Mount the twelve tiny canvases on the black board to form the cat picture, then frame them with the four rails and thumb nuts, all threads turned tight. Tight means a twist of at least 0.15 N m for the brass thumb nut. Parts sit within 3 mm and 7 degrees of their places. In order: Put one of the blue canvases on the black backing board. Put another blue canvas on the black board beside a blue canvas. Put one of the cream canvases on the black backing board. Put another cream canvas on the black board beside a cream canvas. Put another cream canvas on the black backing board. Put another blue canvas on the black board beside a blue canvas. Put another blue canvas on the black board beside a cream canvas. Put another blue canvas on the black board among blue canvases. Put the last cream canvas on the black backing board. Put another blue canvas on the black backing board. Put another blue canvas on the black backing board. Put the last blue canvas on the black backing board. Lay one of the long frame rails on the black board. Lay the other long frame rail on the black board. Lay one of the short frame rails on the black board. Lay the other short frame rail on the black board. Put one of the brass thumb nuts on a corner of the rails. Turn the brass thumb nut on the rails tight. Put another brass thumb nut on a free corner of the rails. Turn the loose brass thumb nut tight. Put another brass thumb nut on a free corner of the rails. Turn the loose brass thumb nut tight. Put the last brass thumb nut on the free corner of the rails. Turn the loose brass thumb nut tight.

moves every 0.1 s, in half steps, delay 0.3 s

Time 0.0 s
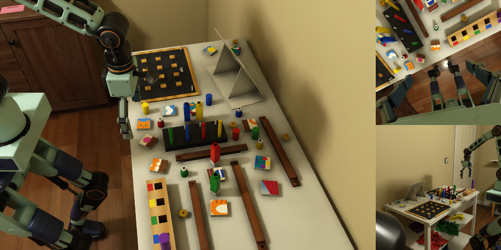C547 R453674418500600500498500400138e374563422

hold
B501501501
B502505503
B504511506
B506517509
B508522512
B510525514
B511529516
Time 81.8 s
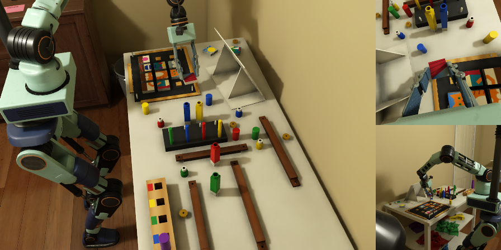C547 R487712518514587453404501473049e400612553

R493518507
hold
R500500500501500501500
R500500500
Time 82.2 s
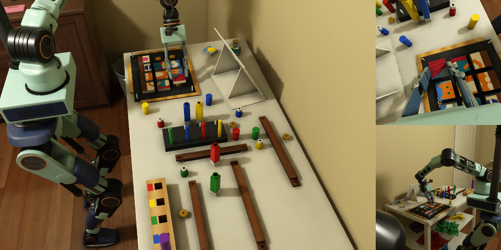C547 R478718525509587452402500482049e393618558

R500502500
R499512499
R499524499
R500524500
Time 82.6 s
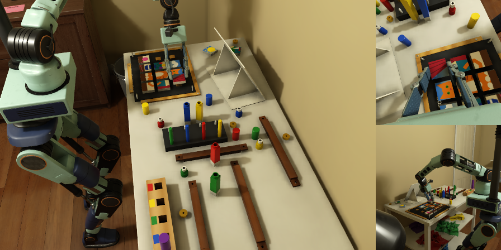C547 R478718525509587452402500482049e394618558

R501518501
R500512500
R500508500500500500510
R500504500
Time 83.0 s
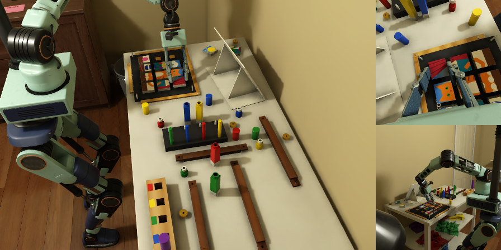C547 R478723525509587452402500482049e394620559

R500504500
hold
hold
R497500500500500500492
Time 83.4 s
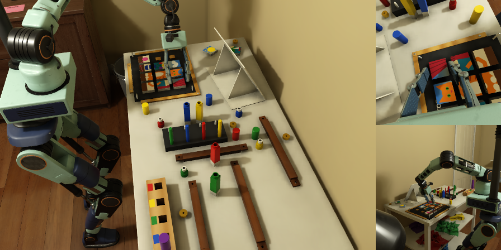C547 R478724525509587452402500482059e395621559

hold
R500500500
hold
hold
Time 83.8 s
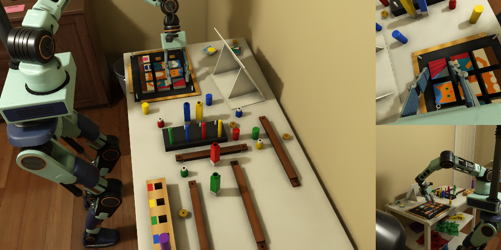C547 R478725525509587452402500482055e395621559

hold
R500480500
R501462504501496501513
R515458524504474502500
R533462549510446502500
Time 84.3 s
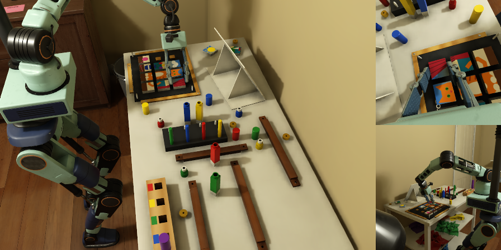C547 R478725525509587452402500482051e395621559

R546470572513420507500
R554480584512404510500
R560486589514398512500
R558488594511394514500
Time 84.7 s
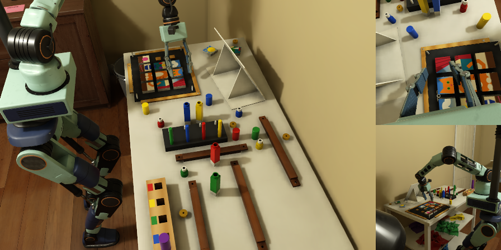C547 R481716530517589458408500462064e392612556

R558492594508394517500e578468434
R557498595505394517500
R557502592502394517500
R556506588500398517500
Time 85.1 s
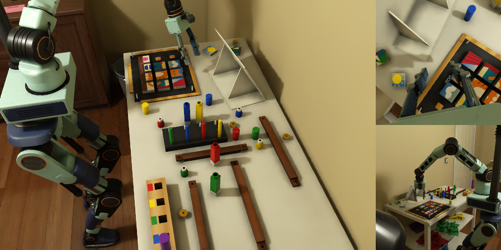C547 R493713549530594485459499409064e401598544

R550514582497406517500
R542524570495420513500
R527530543497446508500
R514532523498472504500
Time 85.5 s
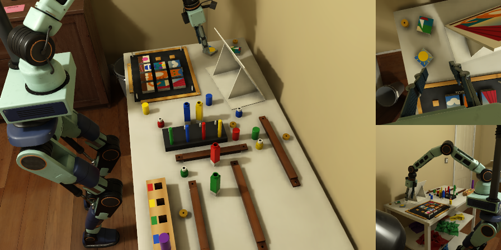C547 R506712570520598506537499407064e421603533

R505522509501490501500
hold
hold
hold
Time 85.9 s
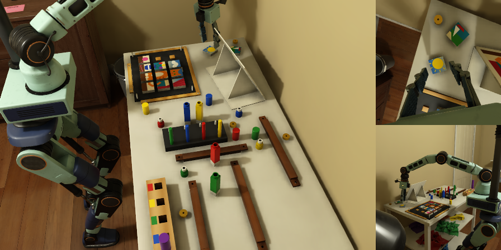C547 R512718580509599509572499431064e434620532

R497518500
R497534500
R497538500
R499528499500500500478
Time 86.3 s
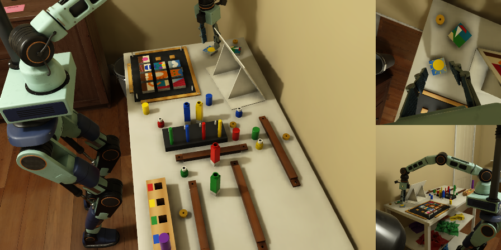C547 R512719581509599510573500432064e434621532

R500514500
R500506500
R500502500
hold
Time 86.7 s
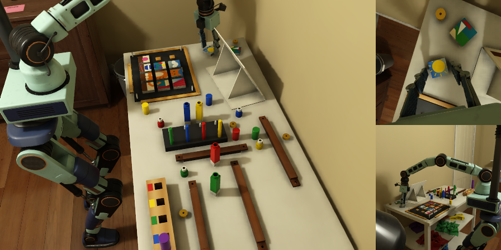C547 R512725581509599510573500432064e435624532

hold
R500502500500500500492
hold
hold
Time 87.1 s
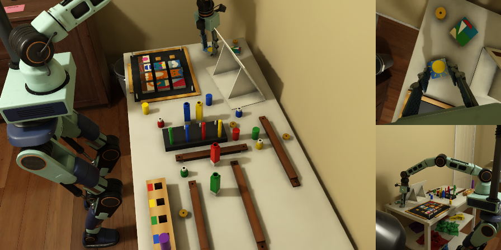C547 R512726581509599510573500432049e435624532

R500480500
R496460498500504500500
R479456495499530499500
R461468490499560499500e447446528
R444476487500584500500
R435478484500598500500
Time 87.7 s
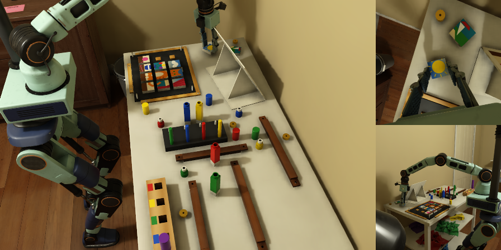C547 R512722581509599510572500431049e434621532

R433484484499602501500
R433488484499602501500
R433492484499604501500
R433492484499604501500e437498538
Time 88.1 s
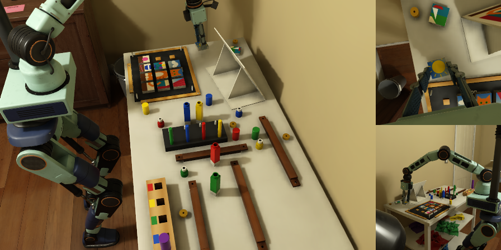C547 R500716578514599504521501402049e420609538

R430496484499604501500
R433498484497602500500
R438500484499592501500
R447508487500578500500
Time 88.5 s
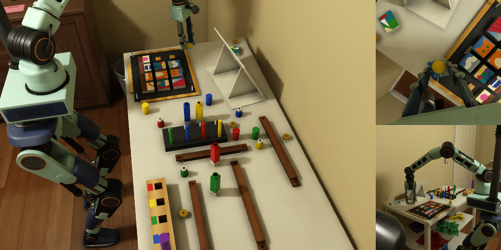C547 R485714574512599493446501416049e406605546

R466522493500552500500
R483530497499526501500
R494522497499510501500
hold
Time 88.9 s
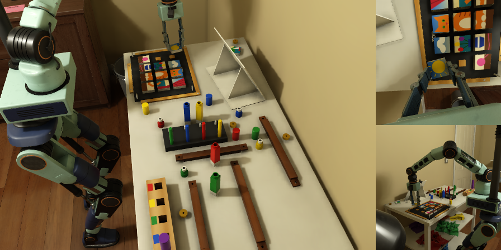C547 R472714571504599487405500470049e396605551

R500500500
hold
R500502500
R499512501
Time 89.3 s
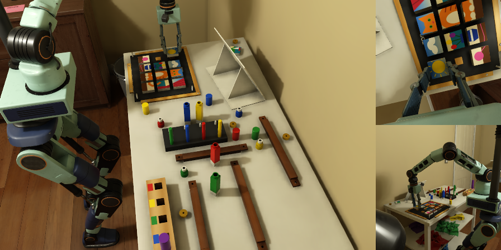C547 R469719570502599486402500482049e395608552

R499522501501498499500
R499522501
R500516500
R501512501
R501508501500500500510
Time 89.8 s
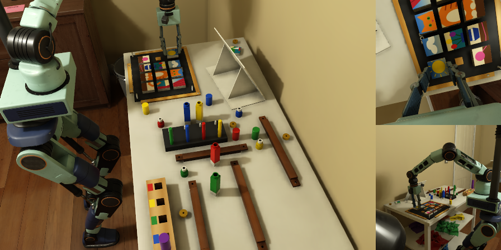C547 R469721571503599487402500481049e396608553

R500504500500500500508
R500502500
R500502500
hold
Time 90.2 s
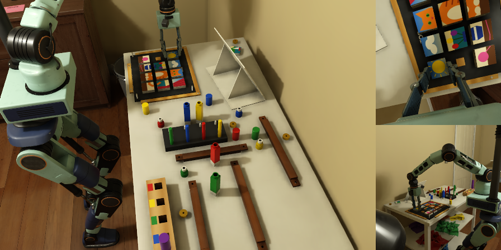C547 R469724571503599487402500481050e396610553

hold
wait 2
R500480500
R504462502500498500507
R528456504496486498500
